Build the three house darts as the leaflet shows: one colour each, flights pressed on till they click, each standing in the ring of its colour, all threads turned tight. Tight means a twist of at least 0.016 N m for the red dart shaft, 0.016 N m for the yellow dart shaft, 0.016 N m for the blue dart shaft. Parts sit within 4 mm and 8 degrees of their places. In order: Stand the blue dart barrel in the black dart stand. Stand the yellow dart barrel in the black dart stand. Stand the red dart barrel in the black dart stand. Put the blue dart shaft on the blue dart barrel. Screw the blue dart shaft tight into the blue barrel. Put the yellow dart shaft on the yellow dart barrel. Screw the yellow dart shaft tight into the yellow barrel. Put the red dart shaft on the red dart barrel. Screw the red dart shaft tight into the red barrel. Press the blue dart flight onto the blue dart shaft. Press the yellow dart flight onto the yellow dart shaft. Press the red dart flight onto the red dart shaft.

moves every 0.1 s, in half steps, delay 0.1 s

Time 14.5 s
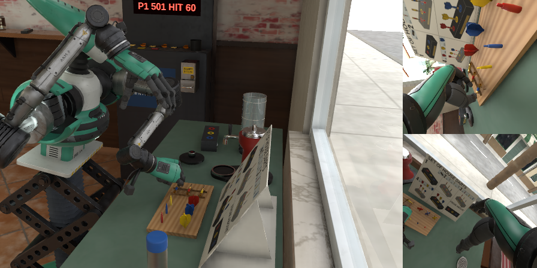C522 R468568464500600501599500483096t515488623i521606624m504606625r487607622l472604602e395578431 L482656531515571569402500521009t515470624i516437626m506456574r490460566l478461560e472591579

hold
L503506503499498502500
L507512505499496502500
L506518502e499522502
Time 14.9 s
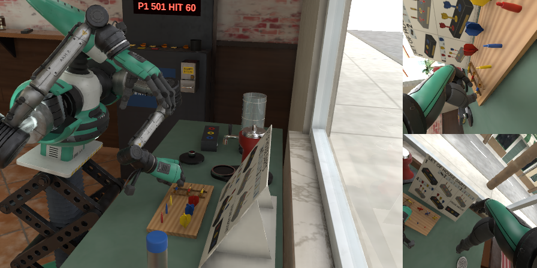C522 R468568464501600501599500483096t515488623i521606624m504606625r487607622l472604602e395578431 L482657531514571569402500520009t515470624i516437626m506456574r490460566l478461560e472591580

L502522501e497528501
L500520500e497522501
L500514500e498514499
hold
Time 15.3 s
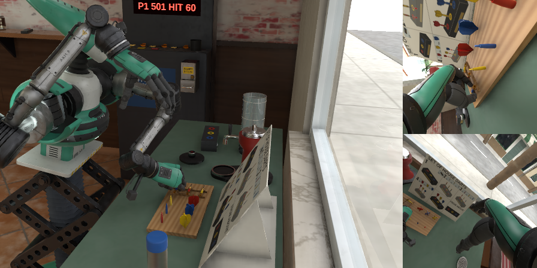C522 R468568464500600501599500483096t515488623i521606624m504606625r487607622l472604602e395578431 L483661532513571569402499519009t515470624i516437626m506456574r490460566l478461560e472596580

hold
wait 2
Lt500498500i500503500
Lt500496500i500505500
Li500506500
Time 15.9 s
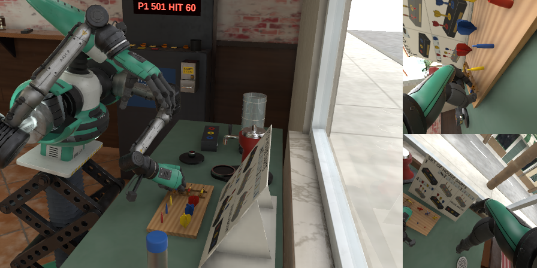C522 R468568464501600501599500483096t515488623i521606624m504606625r487607622l472604602e395578431 L483662532513571569402500520008t515470624i516437626m506456574r490460566l478461560e471597580

Lt500496500i501506500
Lt500497500i501506500
Lt500497500i501506499
Lt500496500i500501499
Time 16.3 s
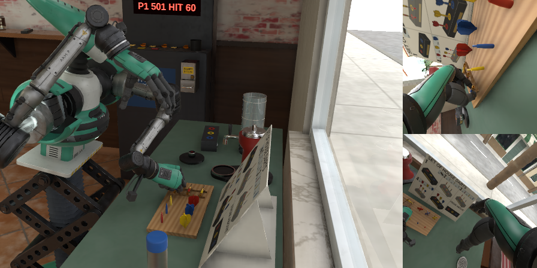C522 R468568464500600501599500483096t515488623i521606624m504606625r487607622l472604602e395578431 L483662532513571569402500520001t515465624i516443626m506456574r490460566l478461560e471597580

Lt499500500i500503499
Lt500496499i501507498m500500499r500500499l501500499
Lt500494498i501510497m500500497r500500497l501500497
hold
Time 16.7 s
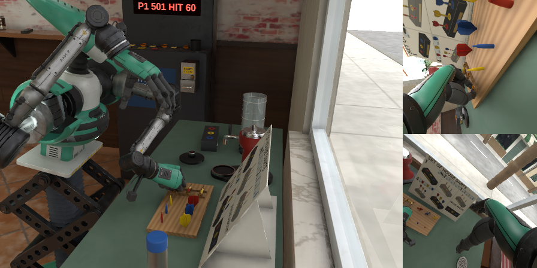C522 R468568464500600501599500483096t515488623i521606624m504606625r487607622l472604602e395578431 L483662532513571569402500520000t515464624i516444626m506456574r490460566l479461560e471597580

L499488502t501493498m500500497r500500497
L502476505498498499500m500500497r500500497l500500498e505478504
L517462517492496497500m500500497l500500498e515468524
L533454533485492495500m500500497r500500497l500500498
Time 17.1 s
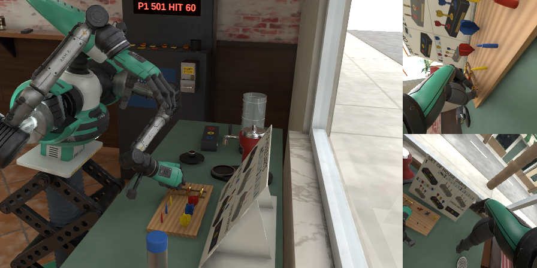C522 R468568464500600501599500483096t515488623i521606624m504606625r487607622l472604602e395578431 L483659532513571569402500519000t515464624i516446626m506456570r490460562l479461556e472595580

L551450559475486493500i501508498m500500497r500500497l500499498e531452584
L564450581467482492500e531432609
L566454594461480490500m500500497r500499498l500499498e521444629
L562458599457478489500e509480650
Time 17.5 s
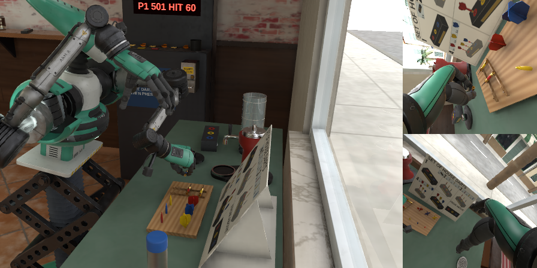C522 R468568463501600501599500483096t515488623i521606624m504606625r487607622l472604602e395578431 L493649543512582556401508509000t515464624i516446626m506456567r490460559l478460554e478584598

L557460606456476486500e493494661
L552466610458476487500r499498499e474496659
L547470613455476488500e454500658
L539472616455476488500e433504656
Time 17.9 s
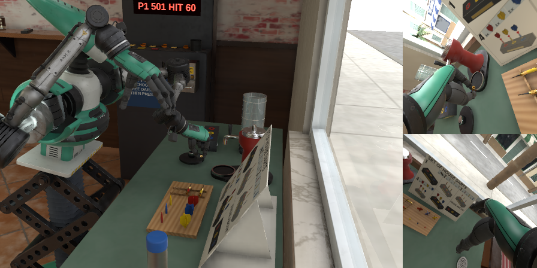C522 R468568464500600501599500483096t515488623i521606624m504606625r487607622l472604602e395578431 L505642562512594532402516491000t515464624i516446626m506456565r490459558l478459552e477580632

L533474620456476486500e411510651
L529478621456476486500e393516636
L522482623456476486500e375520621
L515484624454476487500
